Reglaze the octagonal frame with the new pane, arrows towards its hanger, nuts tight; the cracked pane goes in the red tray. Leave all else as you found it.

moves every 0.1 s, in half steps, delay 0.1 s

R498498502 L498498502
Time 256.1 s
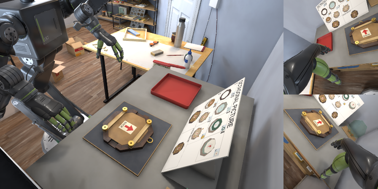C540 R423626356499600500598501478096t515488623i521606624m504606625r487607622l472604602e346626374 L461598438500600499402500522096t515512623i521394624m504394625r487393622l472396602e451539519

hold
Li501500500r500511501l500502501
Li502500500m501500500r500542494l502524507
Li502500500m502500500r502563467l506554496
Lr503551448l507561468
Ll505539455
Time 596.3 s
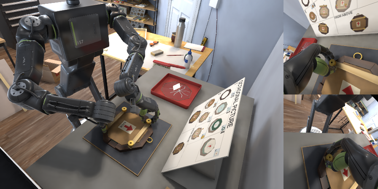C540 R462647368499600500477500597021t515528624i524564626m506564626r490540566l479539560e401597363 L512645378500600500403500477021t515471625i524436626m506435625r490460566l479461560e495586449

Ri500494500m500499500 Li500501499m500505500
Rt500503499i499498499m500498499 Lt500498499i500503499m501500500
Rt501511498i499497498m500496498r500500498l500501498 Lt501490498i499505499m500501499r500500499l500500499
Rt501517496i498494497m500493497r500500497l501500497 Lt501484496i499508498m500504498r500500497l500500497
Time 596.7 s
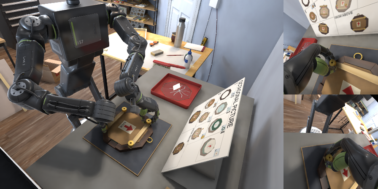C540 R462646368499600500477500597019t515527624i524560626m506562626r490540566l479539560e401597363 L513645379500600500403500477020t515472625i524437626m506437626r490460566l479461560e496586449

R500498502500506500500t501512497i499494498m500495498l501500497 L500496504500504500500t501486497l501500497
R502498502500530500500t501512497i499493498m499494497r500500497l501500497e480498496 L500498504500528500500t501487496i499509497m500506497r500500497
R502498502500558500500m499493497r500500497 L502498504500556500500i498509497r500500497l501499497
R502498502498588500500t501512497r500500497l500500498 L502498504500582500500t501487496m500506498
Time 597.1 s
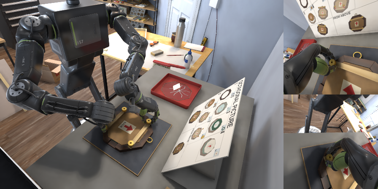C540 R462647368499600500487500599017t515530624i524561625m507562625r490540563l479539556e399597363 L512645378500600500401500485017t515469625i524438626m506437625r490460563l479461557e498586451

R502498502498608500500t501514496i498492497m500492497r500500497l500500498 L502498504500602500500t501486496r500500497l500500498e581492567
R500498502500618498500t501516495i498491497m500491497l500500498 L502498504500610500500t501484495i498509497r500500497l500500498
R500498502500618498500r500501497l500501498 L502498504500610502500t502482494i498510497m499507497l500500498e567486574
R500498502500608498500l500501498 L500498504500602502500r500499497
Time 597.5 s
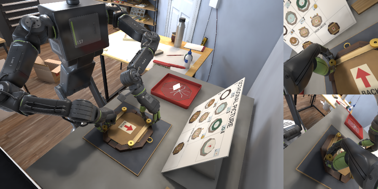C540 R462647368498600500557501582016t515530624i524560625m506562625r491540559l479539554e380599362 L513645378501600501415500552017t515470624i524438626m507437625r490460560l479460554e515585464

R500498502500598498500 L502498504500592502500l500499499e535486546
R500498504500588498500r499501499l500501499e454506513 L502500502500584502500t501483495i499512496l500499499e525478531
R500498504500578498500e473534523 L502500502498574502500r499499499
R500498504500574500500e490560533 L502498502498568502500
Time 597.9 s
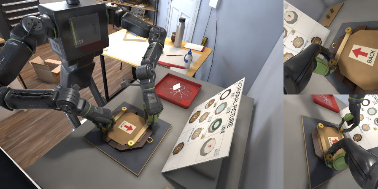C540 R462647368499600500597501522016t515530624i524560625m507562626r490541557l479540552e365599364 L513645378501600502469499595016t516469624i524438626m506437625r491459557l479459552e523582475

R500498502500572500500m499491496r500501499l500501499e506570539 L502498504500566500500i498510497r499499499l500499499
R500498502500572500500 L502498502500566500500
R500498504500570502500e527550529 L502498502500566500500
R500498504500570502500 L502498502500566502500
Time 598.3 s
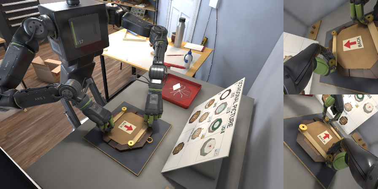C540 R462646368500600501595500469016t514530624i524560625m506562626r490542556l478542551e364611372 L513645379501600501518498598016t516469624i525438626m506437625r490458556l478458551e524582476

R500498502500566500500 L502498502500562502500
R500498502498560500500 L502498502500556500500
R500498504498542502500 L500498502498540500500
R500498504500518502500
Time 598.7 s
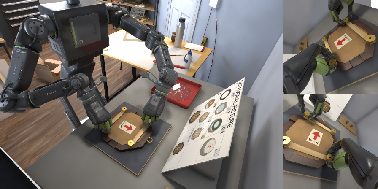C540 R463646368500600501574500432016t514530624i524560625m506562625r490542556l478542551e372620377 L513645379500600501556499583016t516469624i525438626m506438625r490458556l478458551e518586469

L500498504500504500500
hold
Rt502515496i499492498r500501500 Lt500484495r500499500
Rt501507498i499496499m500496498 Lt500492498i499505499m500503499
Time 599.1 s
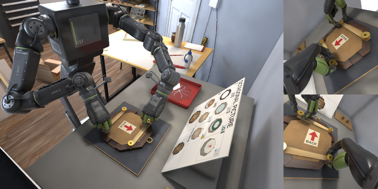C540 R463646368500600500564500423016t514530624i524560625m506562625r490542556l478542551e374621378 L513646378500600501566500575016t516469624i525438626m506437625r490458556l478458551e516587467

Rt500499500i500501500m500501500r500499500 L500498504500498500500t500501500i500499500m500499500r500501500
R498498504500494500500t500498500i500502500m500502500r500499500 L500498504500492500500t500502500i500498500m500498500r500501500
R498498504500484500500t500496500i500504500m500504500 L498498504500486500500t500504500i500496500m500496500
R498496502500466500500t500496500i500504500m500504500 L498496504500468498500t500505500i500493500m500495500r500501502l500501502
R498494502500446500500t500498500 L500494504500448498500t500503500i499495499r500501503l500501503e530482537
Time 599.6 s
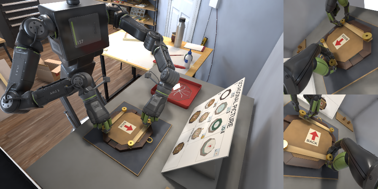C540 R462647369499600500568501427021t514528624i524563626m506565626r490542556l478542551e373620377 L513646379500600501561499579021t516472624i525436626m506435625r490458556l478458551e518587469

R498492502500432500500i500503500r500499502l500499501 L498494504500436500500i499498499m500499500r500501507l501502506
R498494502500428500500i500503500r500499506l501498505 L498494504500432500500l500500504
R500494502500428498500l500499504e477454473 L496496504498432502500t499500500r500500504l500500502e512486515
R502496502500428498500l501498504e486442466 L498496504498434502500m501500500r500500502l500500502e503514510
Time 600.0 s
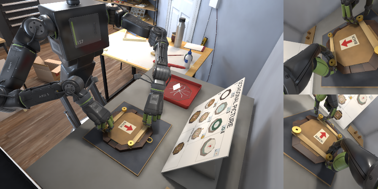C540 R462646369498600500594501465027t514526624i524567626m506568626r490541558l478541552e365612372 L513645379501600502522498597028t516475624i524431625m506432625r490460562l478460556e524582475

R502496502500428498500r500500502l500499504e498432460 L498498504500432500500r500500502e492540503
R500498500500420500500r500500502l501499504e514440465 L500498502500424500500r500500502e483548490
R498498500502412500500r500500502l500500503 L500498500498416500500r500500502l501500501
R500496500502404500500r500500502 L500496500500408500500
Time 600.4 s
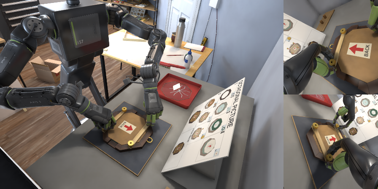C540 R462646368498600500598502519028t514526624i524568626m506568626r490541563l479539558e364600365 L512645379500600501471499596028t515475624i524431625m507432625r490460565l478460558e523588477

R502498504502394500500t501499501r500500502l500500501 L500498502500400498500l500500501
R502496502500388498500 L500498502500394498500l500501501
R502496502500384498500t501500500 L500498502500392500500e430498418
R500498504500388500500 L498500504502394500500e423480415
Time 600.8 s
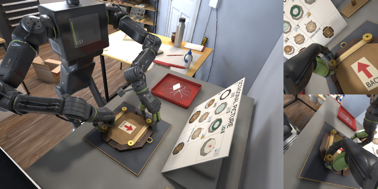C540 R462646368499600500558500581028t515525625i524568626m506568626r490541565l479539559e379600363 L513644378500600500415501553028t515475624i524431625m507432625r490460566l478461559e514592466

R500500504500394502500 L498500504502400498500e414474416
R500500502498410502500e586476505 L498500504502416498500
R500498502498448502500 L497498506502450500500
R500498502498482502500
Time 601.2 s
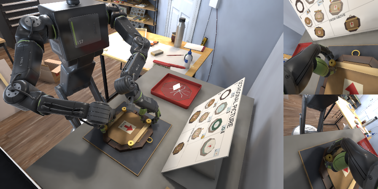C540 R462647368500600501486499599028t515526624i524568626m506568626r490541565l479539560e399597363 L512645378501600500401501485028t515475624i524431625m507432625r490460566l479461559e497588451

L499498506
hold
hold
hold
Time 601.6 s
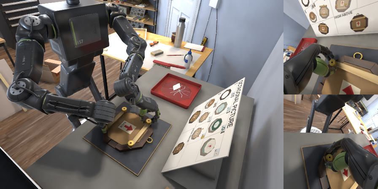C540 R462647368499600500478500597028t515526624i524568626m506568626r490541565l479539560e401596363 L512645379500600501403500477028t515475624i524431625m507432625r490460566l479461559e495588449

hold
R498496502
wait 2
Rt500501500i500498500m500498500 Lt500498500m500501500
Rt500504500i500494500m500494500 Lt500495500i500504500m500504500
Ri500494500 Lt500495500
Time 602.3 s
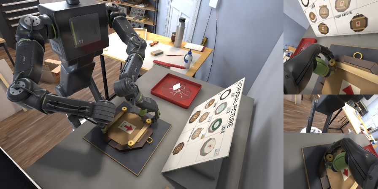C540 R462646368499600500478500598027t515526624i524568626m506568626r490541565l479539560e401596363 L512645379500600501403501477028t515474624i524431625m507432625r490460566l479461559e495588449

Rt500504500i500494499m500494499 Lt500495500i500504500m500504500
Rt500499500i500494499m500499499 Lt500495500i500504500m500505500
Rt500503499i499497499m500497499 Lt500501500i500504500m499500500
Rt501510498i499495499m500494498r500500498l500500498 Lt500497499i499500500m500501500
Rt501513497m500493498r500500497l501500497 Lt501490497i499502499m500504498r500500498l500500499
Ri499494498 Lt501484495i499505498m500507497r500500497l501500497
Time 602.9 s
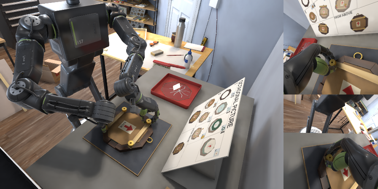C540 R462647368499600500478500598019t515529624i524562625m506563626r490541565l479539559e401596363 L512645379500600501403501477020t515471625i524436626m506436625r490460566l479461559e495588449

R500498502500518500500t501512497i499493498r500500497l501501497 L500498504500516500500t501487496m499506497e517496508
R502498502500546500500m500493497r500500497 L502498504500544500500m499506498r500500497l501499497
R502500502498578500500l500500498 L504498502500574500500r500500497l501499497
R502500502498604500500t501513496m499492497r500500497l500500498e406510492 L504498502500596500500t500487496i499506498m500506498e581496567
